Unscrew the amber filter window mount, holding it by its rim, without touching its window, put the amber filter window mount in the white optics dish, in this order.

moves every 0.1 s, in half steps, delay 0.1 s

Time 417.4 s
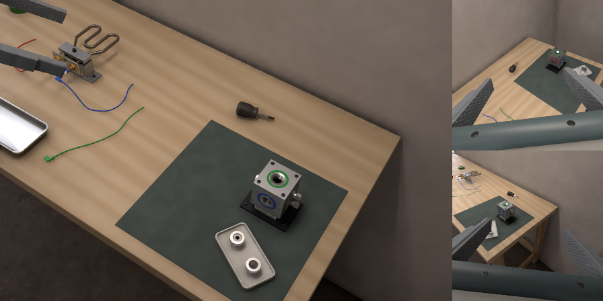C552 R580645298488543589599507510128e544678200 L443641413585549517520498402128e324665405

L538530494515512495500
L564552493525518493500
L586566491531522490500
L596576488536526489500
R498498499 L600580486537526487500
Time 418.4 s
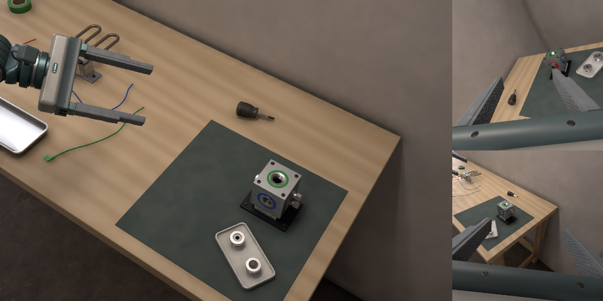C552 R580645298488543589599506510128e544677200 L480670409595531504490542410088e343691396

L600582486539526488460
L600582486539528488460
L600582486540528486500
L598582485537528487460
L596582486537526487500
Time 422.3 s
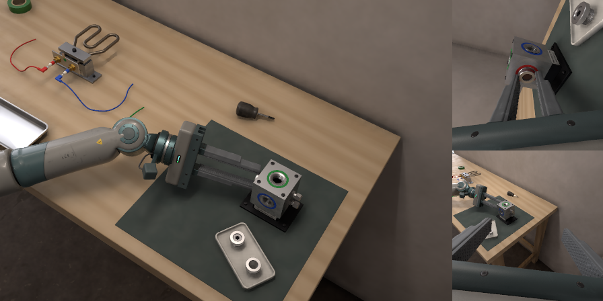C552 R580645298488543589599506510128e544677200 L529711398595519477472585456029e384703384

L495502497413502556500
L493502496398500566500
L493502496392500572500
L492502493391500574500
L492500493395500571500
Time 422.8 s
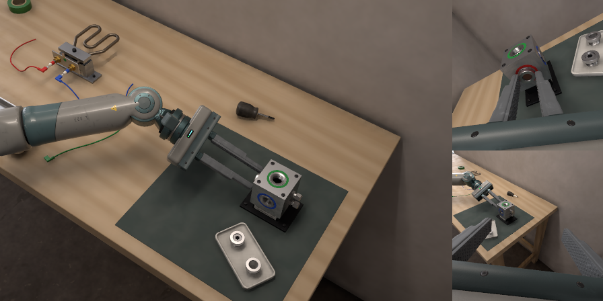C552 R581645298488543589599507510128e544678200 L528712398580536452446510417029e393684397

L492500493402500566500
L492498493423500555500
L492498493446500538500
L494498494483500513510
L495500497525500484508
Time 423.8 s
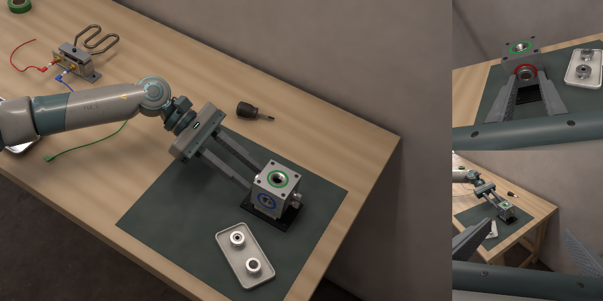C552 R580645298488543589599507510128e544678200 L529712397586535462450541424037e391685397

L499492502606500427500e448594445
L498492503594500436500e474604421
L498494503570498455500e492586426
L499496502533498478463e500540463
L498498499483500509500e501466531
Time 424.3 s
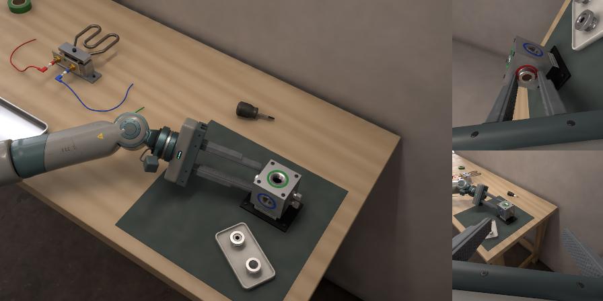C552 R580645298488543589599507510128e544678200 L529711398596519477473587459029e384702385

L497500498441500538500
L495502497412500558500
L495502497397498568500
L494502494392498572500
L494502494389500573500
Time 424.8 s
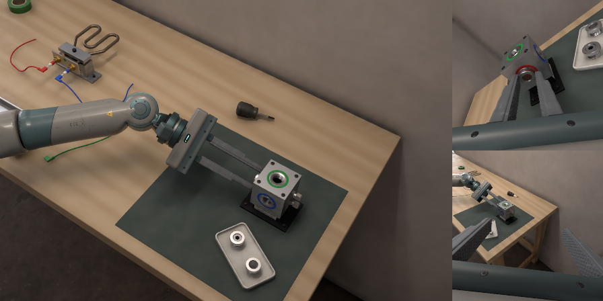C552 R581645298488543589599506510128e544678200 L529712398585535460449533421029e391685397

L492502493397500568500
L492500493406500564500
L493500492430500550500
L494500494455500534510
L496500495497500505508
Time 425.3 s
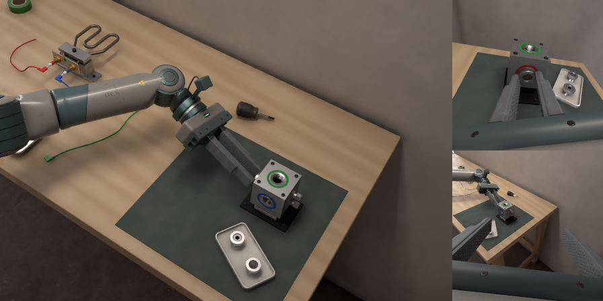C552 R581645298488543589599507510128e544678200 L528712397569533436450458424037e410674395

L497500498538498478500
L499498502573498452500
L498498503596500437500
L501496503608500428500
L501494503612500425500
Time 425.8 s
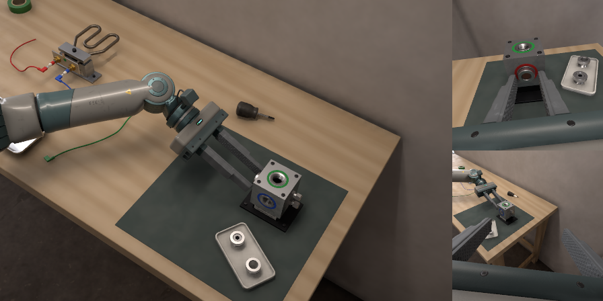C552 R580645298488543589599506510128e544678200 L528712397583536458448527419037e394682398

L501494503610500425500
L501492503608500428500
L499494502588500442500e477594427
L498494503560500459463
L497496501513500489500e502518485
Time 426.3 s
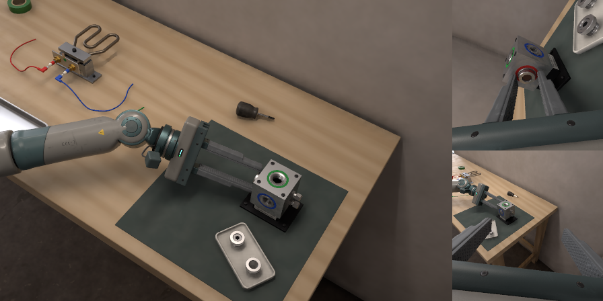C552 R581645298488543589599507510128e544677200 L529711398595518477473588460029e384700387

L497500501465500521500
L497502498427500548500
L495502497404498563500
L493504496393498570500
L493504496391498574500
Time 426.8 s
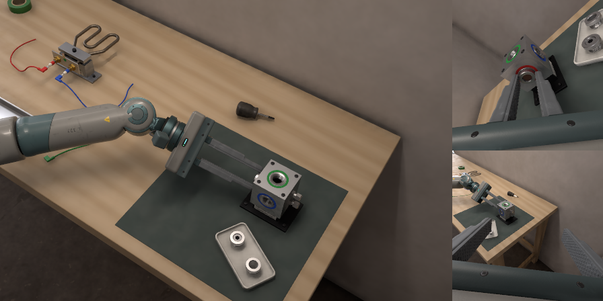C552 R580645298488543589599506510128e545678200 L529711398587533463451545425029e389688396

L492502493392498572500
L492502493401498568500
L492500493413500559500
L492500493438500545500
L494500494470500524510
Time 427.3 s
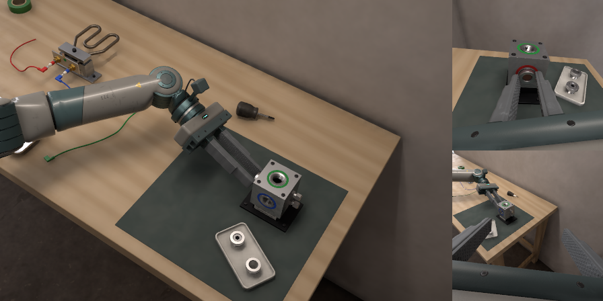C552 R581645298488543589599507510128e544678200 L528711397570533437450459424029e408675395

L495502497515500495508
L497502498553500468500
L496502500584500446500
L497502501602500434500
L498502503611500427500
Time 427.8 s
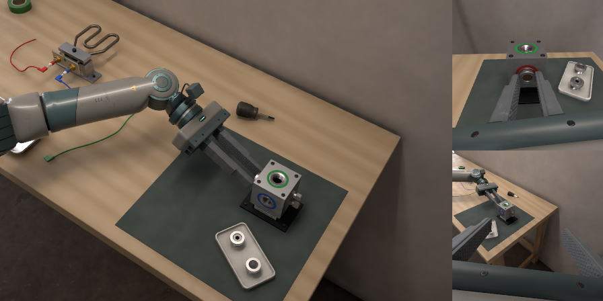C552 R580645298488543589599506510128e544678200 L528712397579537451446504416037e397681397

L500494504613500426500
L499490502608500428500
L499490502601500431500e466604423
L497492501578500448500e488594420
L497496501548498468463e499562442
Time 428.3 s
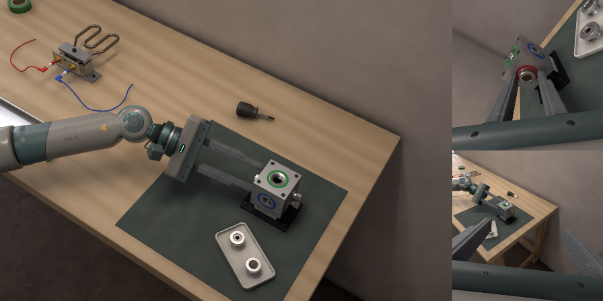C552 R580645298488543589599506510128e544677200 L529711398595521475469583453037e384700387

L498496499497498501500e500488512
L498500499453500531500e508434558
L497502498417500552500
L495504497401500565500
L495504497393500570500
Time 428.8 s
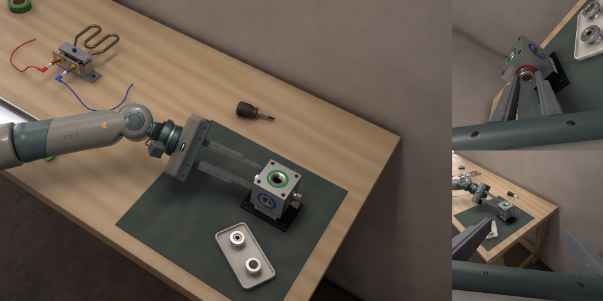C552 R580645298488543589599506510128e544678200 L529711398588532464452548427029e387690395

L494504494391498574500
L494502494395498571500
L492502493401500568500
L493500492420500556500
L494500494445500540500
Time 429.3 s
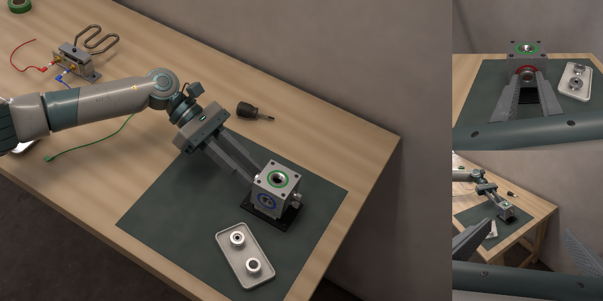C552 R581645298488543589599507510128e544678200 L528711397572534440448469420029e406676396

L494500494482500515510
L496502495524500486508
L497502498564500461500
L498500503591500441500
L500496504604500430500
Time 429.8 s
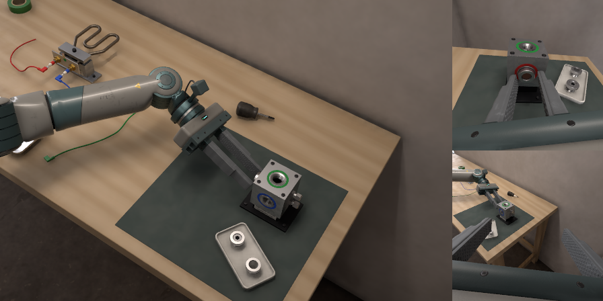C552 R580645298488543589599506510128e544678200 L528712397576538447446492416037e400679397

L501494503609500426500
L501492503609500426500
L501492503605500429500
L499492502594500436500e471596430
L499494502571498453500
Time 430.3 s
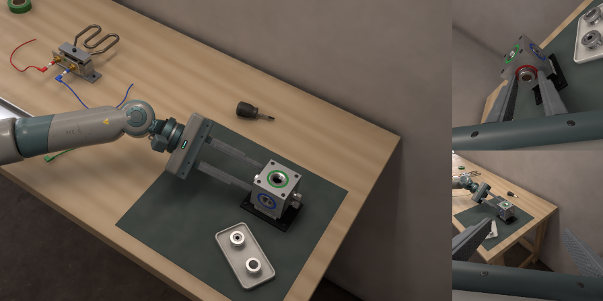C552 R580645298488543589599507510128e544678200 L529711398594522475468582452037e384696391

L497496501543498469500
hold
L497498501507500495500
L497498501
hold
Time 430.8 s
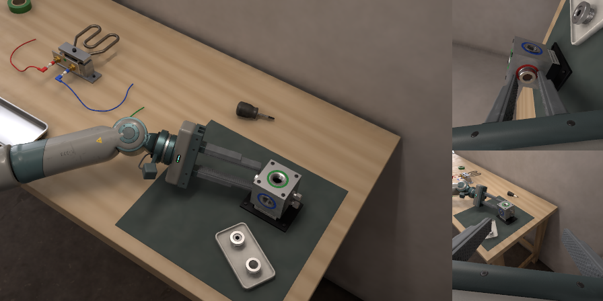C552 R580645298488543589599507510128e544678200 L529711398596517478476590464037e384703385

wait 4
L499498497
hold
hold
hold
L497498498469500519463e504464532
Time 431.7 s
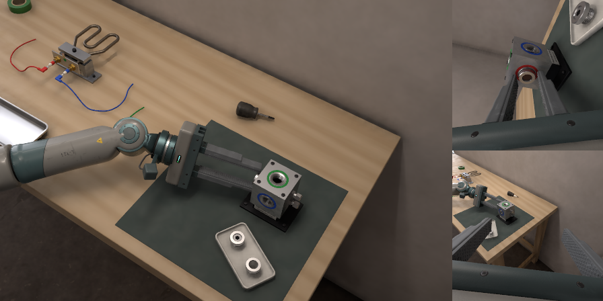C552 R580645298488543589599507510128e544678200 L529711398596517478476590463037e384703385

L495500497438500540500
L493502496412500558500
L493504496400500567500
L491504495392500572500
L492502493389500573500
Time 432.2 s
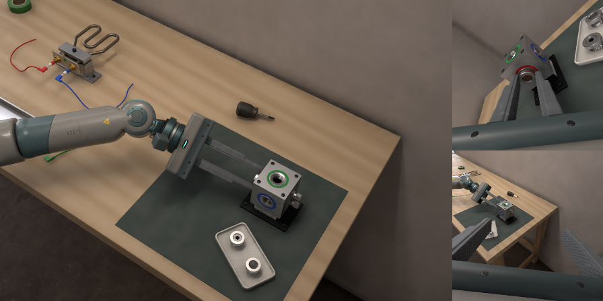C552 R580645298488543589599506510128e544678200 L529712398587533464452547426029e390687396

L492502493396500570500
L492500493403500565500
L492500493424500553500
L492500493449500537510
L493500496489500512508
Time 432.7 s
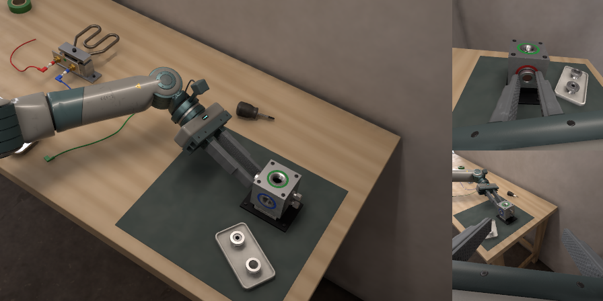C552 R581645298488543589599507510128e544678200 L529712397571534438450463422029e409675395

L497500498530500483500
L499500502567500455500
L501500503592500440500
L500496504605500429500
L500492504612500425500
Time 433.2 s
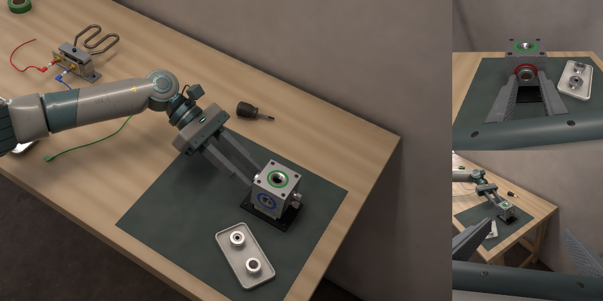C552 R580645298488543589599506510128e544678200 L528713397578538451446503416037e395683397

L500492504611500427500
L501490503605500429500e453594441
L499492502593500438500e478602418
L497496501567500455500e494584425
L497498501530498480463e499532469
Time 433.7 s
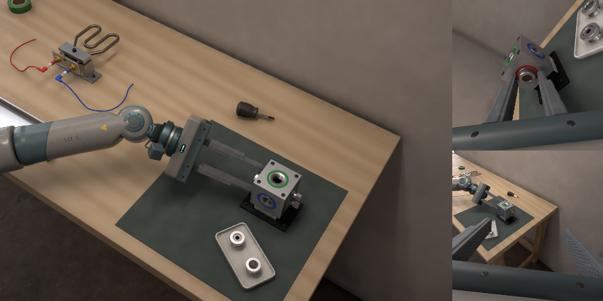C552 R580645298488543589599507510128e544677200 L529711398594521475469582453037e385701385

L498498499479500513500e503462536
L498500499436500539500
L495504497409500559500
L494504494397500568500
L494504494392500572500
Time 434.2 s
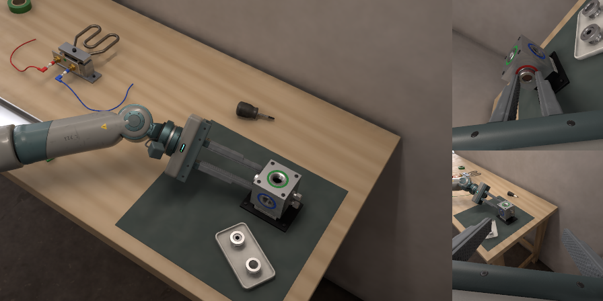C552 R580645298488543589599506510128e544678200 L529712398588532465453550428029e388689395

L492504493391500574500
L492502493398500571500
L493502492408500565500
L493500492430500550500
L495500493457500531510
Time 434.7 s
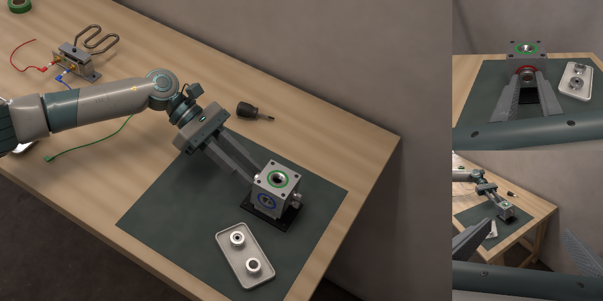C552 R581645298488543589599507510128e544678200 L528712397572534440448470420029e408676395

L496502495501500503508
L498500499542500475500
L498500503576500451500
L498498503597500435500
L500496504608500428500
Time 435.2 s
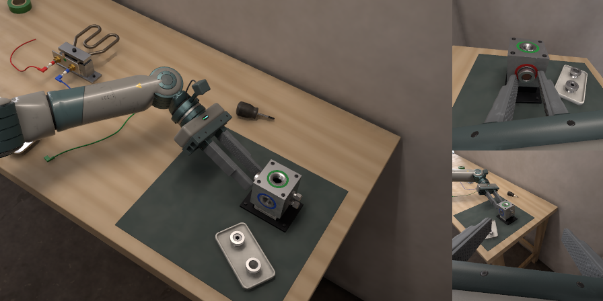C552 R580645298488543589599506510128e544678200 L528713397577538449446499416037e398680397

L501492503612500425500
L501492503609500426500
L501492503605500429500e457600434
L499494502586500443500e480596422
L497496501560498460463
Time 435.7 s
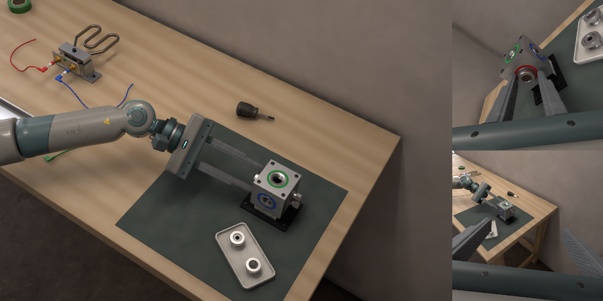C552 R580645298488543589599507510128e544678200 L529712398594522474468581451037e385699388

L497496501512498491500e499508493
L498500499465500521500e505446549
L496498500427500548500
L494504499404500563500
L492502498395500571500
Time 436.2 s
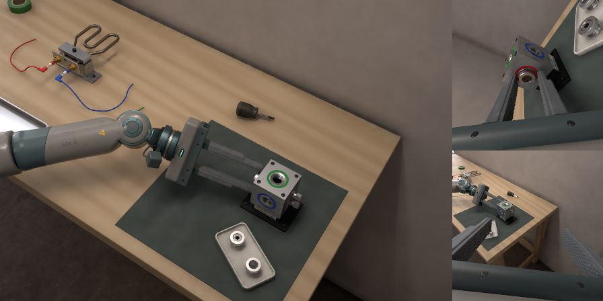C552 R580645298488543589599507510128e544678200 L529711398592527471461568438029e386690395

L491504495392500572500
L491502495392500572500
L492502493400500567500
L492500493413500559500
L492500493439500543500
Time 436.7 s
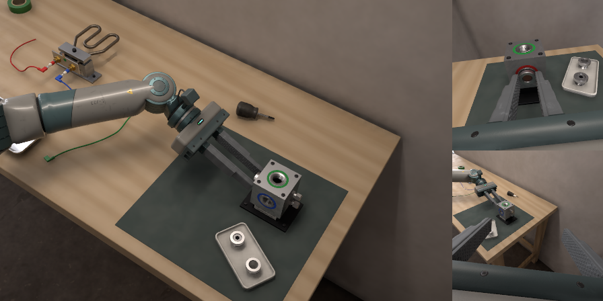C552 R581645298488543589599507510128e544678200 L529712397574535443446480418029e405676396

L493500496471500523510
L495502497515500495508
L496500500553500468500
L497500501584500446500
L499498502600500433500
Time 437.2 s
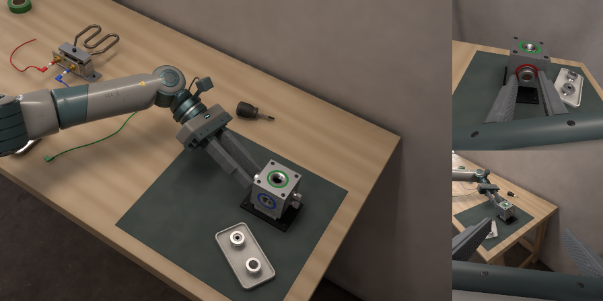C552 R580645298488543589599506510128e544678200 L528712397573537443447477418037e401678397

R498498499 L501496503609500426500
L502492504612500425500
L501492503609500426500
L501490503601500431500e464600429
L498494503578500448500e483588428
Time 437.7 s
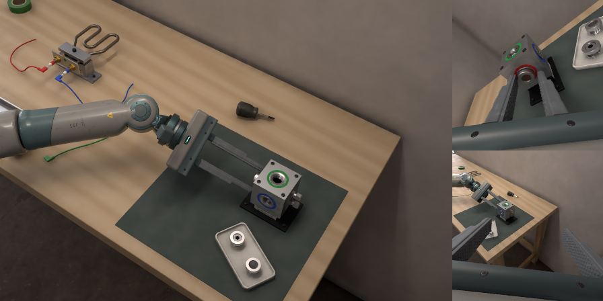C552 R580645298488543589599507510128e544678200 L529712398593525472463575444037e385695392

L496496502546498468463
L497498501494498503500e503492506
L498500496449500533500
L496502495415500555500
L494504494399500564500
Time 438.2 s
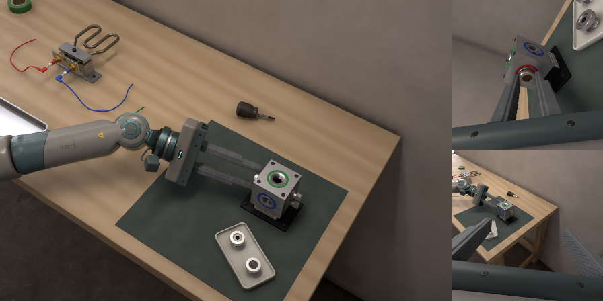C552 R580645299488543589599506510128e544677200 L529712398592527471461570440029e385693392

L494504494393500570500
L494502494390500571500
L493502492395498571500
L493500492404500567500
L495500493424500553500
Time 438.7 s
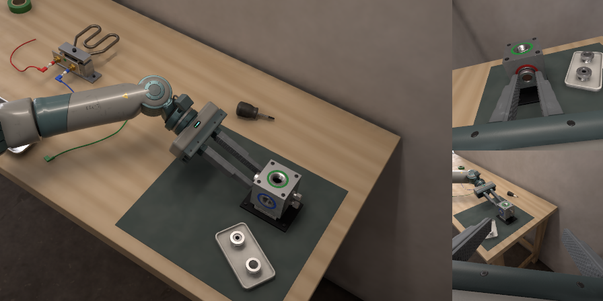C552 R581645298488543589599507510128e544678200 L528712397576536446446490417029e403678396

L495500493449500537510
L496500495487500511508
L498500499528500484500
L499498502565500459500
L498498503589500440500
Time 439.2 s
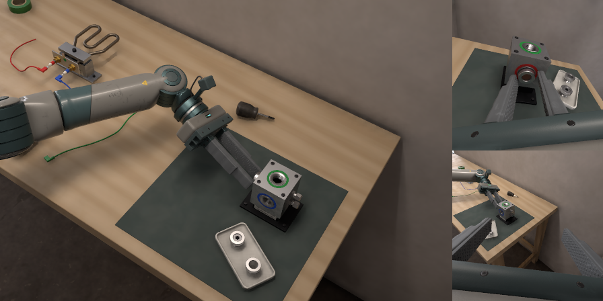C552 R580645298488543589599507510128e544678200 L528712397571535439448468421037e405677396

L498496503604500430500
L500494504610500425500
L501492503610500425500
L501492503605500429500
L501492503594498436500e473602422
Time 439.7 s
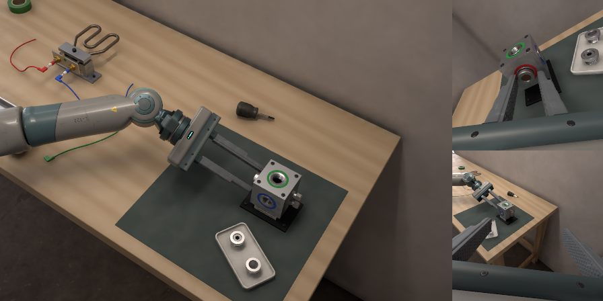C552 R580645298488543589599507510128e544678200 L529712398589531467455558432037e386692393

L499494502570498455500e492586426
L497498501542498471500
L496496502520498486500
L498498499508500493500
hold
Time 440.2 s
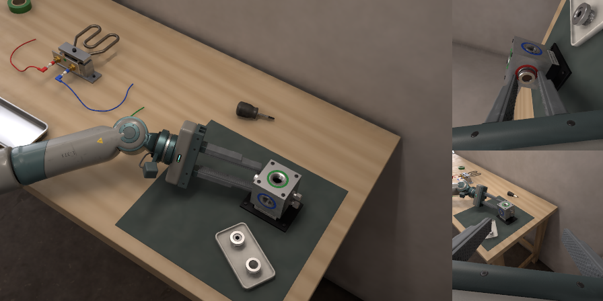C552 R580645298488543589599507510128e545678200 L529711398596517478476590463037e384704383

hold
hold
L497498498468500521463e499448550
L497500498438500540500e507414577
L494504499411500560500
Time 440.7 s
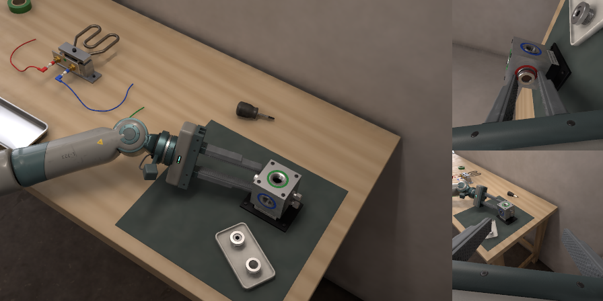C552 R580645298488543589599506510128e544677200 L529711398595520476471585455029e384698389

L492504498400500567500
L491504495392500572500
L491504495389500573500
L491502495395500571500
L491502495402500566500
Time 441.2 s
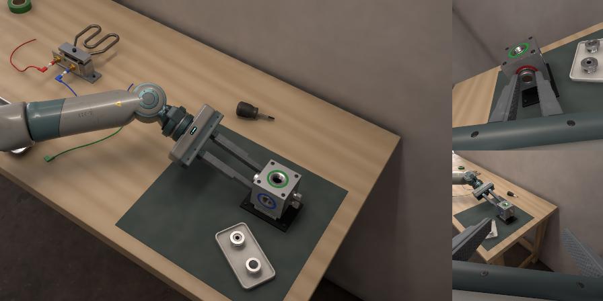C552 R581645298488543589599507510128e544678200 L529712397580536452446509416029e398680397

L491500495424500553500
L491500495449500537510
L493502496487500511508
L497498498528500484500
L499498502564500461500
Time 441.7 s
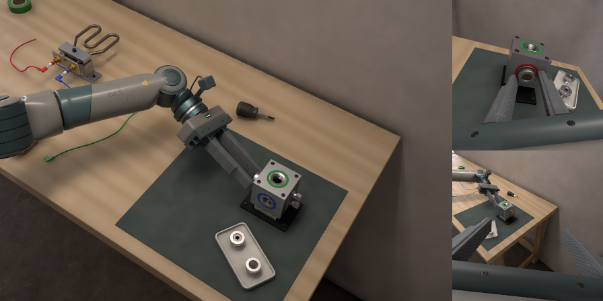C552 R580645299488543589599507510128e544678200 L528712397570533437450459423037e408675395

L500498504590500443500
L500498504603500432500
L501496503612500425500
L501492503610500425500
L501490503605500429500
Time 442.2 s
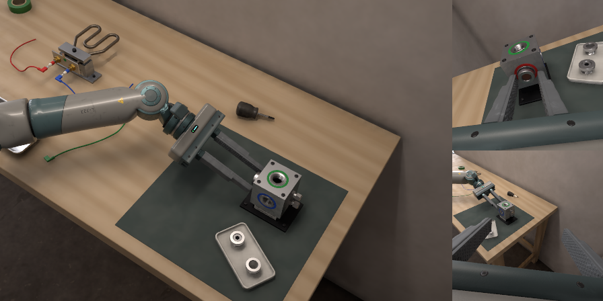C552 R580645298488543589599507510128e544678200 L529712398588533465453550427037e388688396

L499492502594500436500e473604422
L498494503570500455500e492586426
L497498501533500478463e499546458
L497498501482500511500
L495502497440500537500
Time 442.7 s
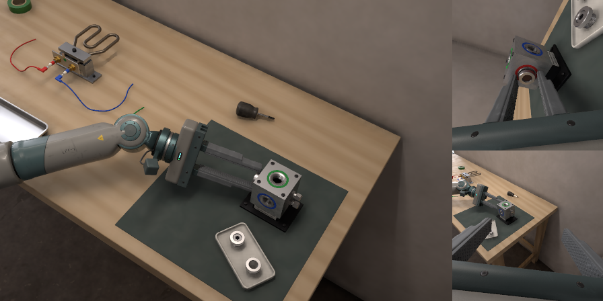C552 R580645298488543589599507510128e545678200 L529711398595520476471586457029e384701386

L495504497412498558500
L494504494398498566500
L494504494393498570500
L492502493392498572500
L492502493396498570500
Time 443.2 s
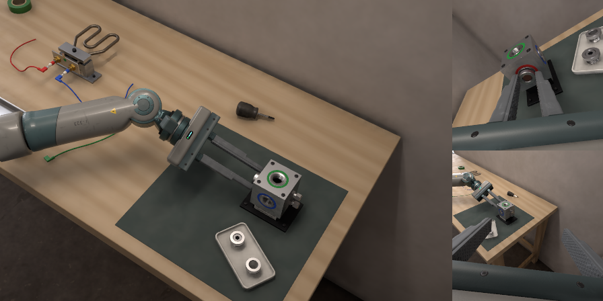C552 R581645298488543589599506510128e545678200 L529712398583536457447524419029e395685396

L492500493406500564500
L494500494427500551500
L494500494453500533510
L496500495497500505508
L498498499535500479500
